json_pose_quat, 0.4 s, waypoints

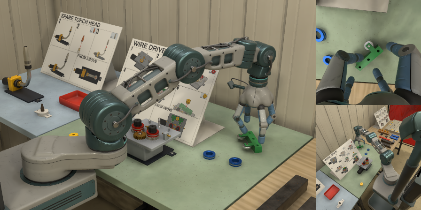R 706 -225 903, 0 0 -100, 81 -58 0, 42, tips 0 -31 157, 74 0 157, 0 31 158, -74 0 158. Base. Camera -474 -1022 1631, 62 66 -42, 73 -68 -1
{"arm": {"position": [0.706, -0.225, 0.903], "rotation": [0.000, -0.889, -0.458, 0.000], "gripper": 0.042, "thumb": [0.000, -0.031, 0.157], "index": [0.074, 0.000, 0.157], "middle": [0.000, 0.031, 0.158], "ring": [-0.074, 0.000, 0.158]}, "base": [0.000, 0.000, 0.000]}

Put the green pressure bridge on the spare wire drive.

{"arm": {"position": [0.706, -0.226, 0.861], "rotation": [-0.002, -0.889, -0.458, 0.000], "middle": [0.000, 0.031, 0.157], "ring": [-0.074, 0.000, 0.157]}}
